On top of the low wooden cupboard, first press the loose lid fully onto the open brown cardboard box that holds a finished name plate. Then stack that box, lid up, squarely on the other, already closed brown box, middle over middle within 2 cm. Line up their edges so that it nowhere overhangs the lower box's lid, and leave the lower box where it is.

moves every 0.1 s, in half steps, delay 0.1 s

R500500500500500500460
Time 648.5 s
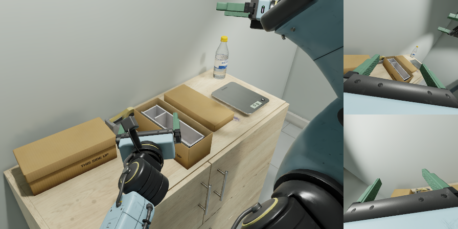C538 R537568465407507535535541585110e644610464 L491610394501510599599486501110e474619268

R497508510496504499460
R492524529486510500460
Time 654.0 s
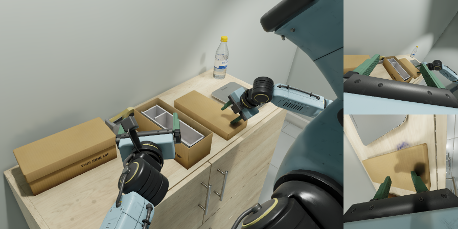C538 R562680485464583542554555437054e653645444 L491610394501510599599486501110e473619268

hold
hold
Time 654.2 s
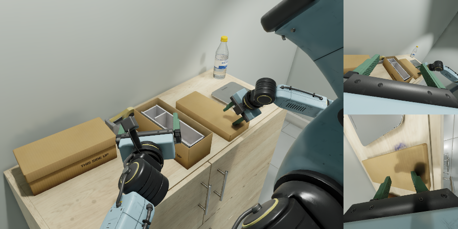C538 R562680484464583541554555437054e653644444 L491610394501510599599486501110e473619268

R499498502500500500500
R497488505498500499500
R489478512
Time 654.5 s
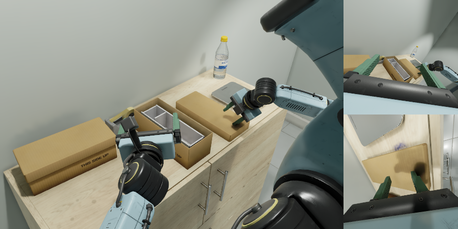C538 R562680484464584541554555437055e653644444 L491610394501510599599486501110e473619268

R472484529497498498500
R457496543498498496500
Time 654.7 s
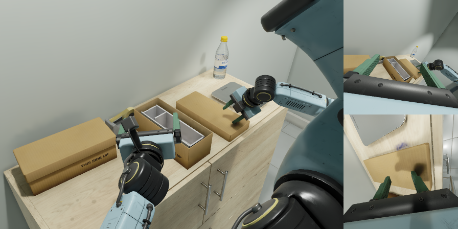C538 R561678485464584541555554436055e652644445 L491610394501510599599486501110e473619268

R457502543
R470502532498500499500
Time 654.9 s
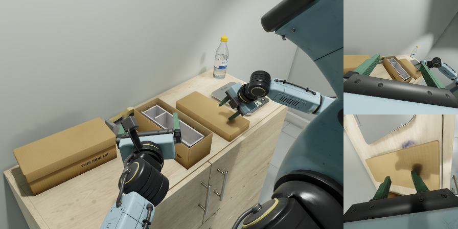C538 R557677490465585540556553436055e646644447 L491610394501510599599486501110e473619268

R484500516
hold
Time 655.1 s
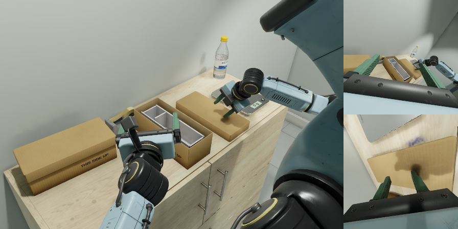C538 R553678493465585539556552436055e641644448 L491610394501510599599486501110e473619268

hold
hold
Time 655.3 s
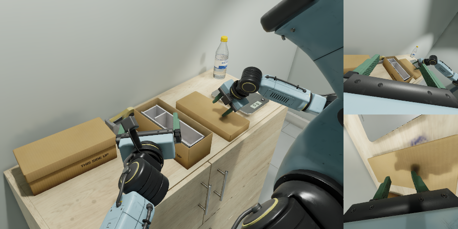C538 R552678494465585539556552436055e640644448 L491610394501510599599486501110e473619268

R502504501
R502512501502502501500
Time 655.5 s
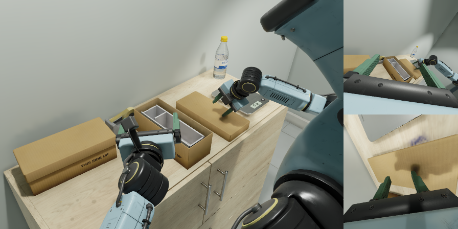C538 R552678494465585539556552436055e641644448 L491610394501510599599486501110e473619268

R502516501
R500512500
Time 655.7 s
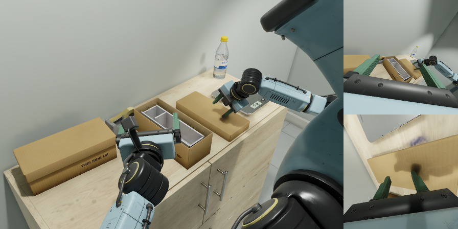C538 R553679494465585540556553436055e641644448 L491610394501510599599486501110e473619268

R500506500
R500506500
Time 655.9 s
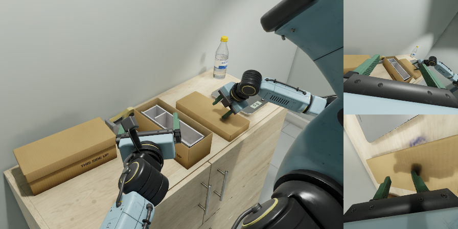C538 R553680494465585540556553436055e641645448 L491610394501510599599486501110e473619268

R500506500
R500506500
R507506493
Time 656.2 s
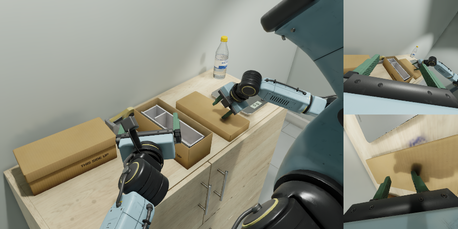C538 R553681494465585540556553436055e641645448 L491610394501510599599486501110e473619268

R518506481
R529506469
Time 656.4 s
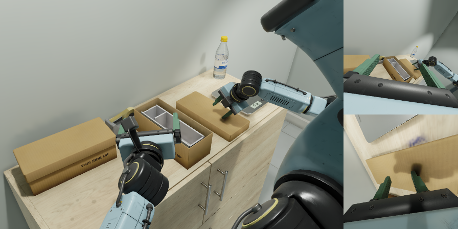C538 R553681493465585540555553436054e643645447 L491610394501510599599486501110e473619268

R533506464
R533508467
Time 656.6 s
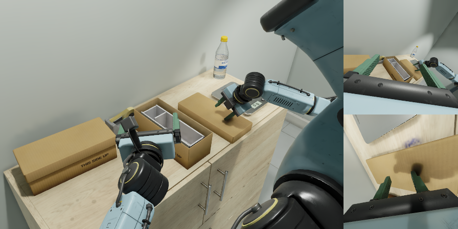C538 R557680490465585540555553436054e647645446 L491610394501510599599486501110e473619268

R530508468
R523506475
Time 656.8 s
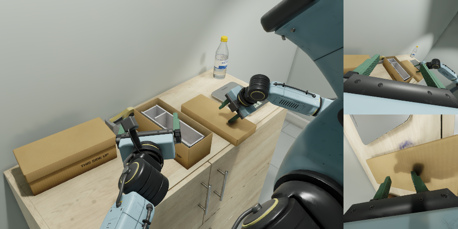C538 R560680487465584540555554436054e651644445 L491610394501510599599486501110e473619268

hold
hold
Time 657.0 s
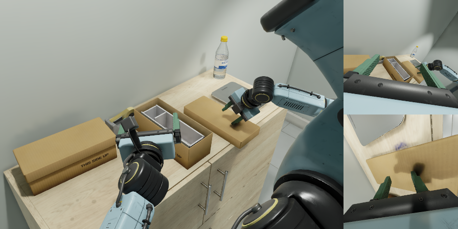C538 R562680484465584540555554436054e653644445 L491610394501510599599486501110e473619268

hold
R506490495508498506500
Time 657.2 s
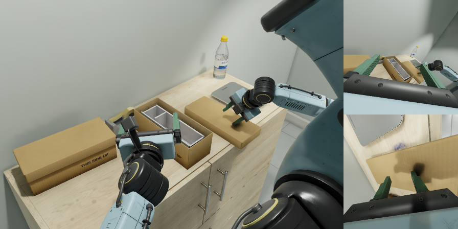C538 R562680484465585540555553436054e653644445 L491610394501510599599486501110e473619268

R515480486517498514500
R523474477522498521500
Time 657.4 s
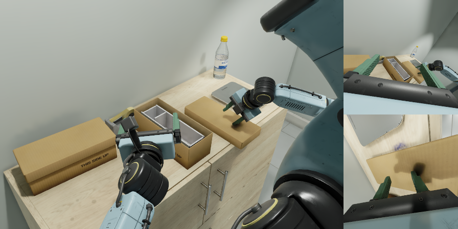C538 R563679484462582543554557439055e657643443 L491610394501510599599486501110e473619268

R526478470525498523500
R529488466527498524500
